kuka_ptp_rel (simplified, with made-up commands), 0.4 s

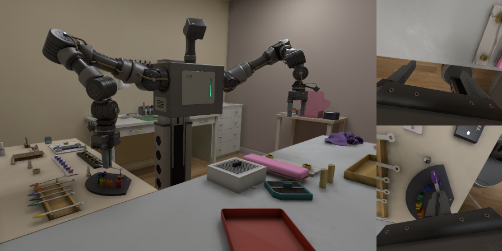R joints 0 110 -34 136 -52 -8 91, 244 -514 56, 0 0 -100, -58 81 0, 6. L joints -35 129 34 119 -67 23 146, 433 418 212, 0 0 -100, 0 -100 0, 110. Torso joints 669. Base. Camera 1108 -757 365, -80 57 -18, 58 82 2

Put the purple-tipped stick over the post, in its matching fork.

R: PTP_REL {A1 -0.18, A2 -0.27, A3 -0.21, A4 0.41, A5 -0.03, A6 -1.46, A7 0.27}
R: GRIP(0.1)
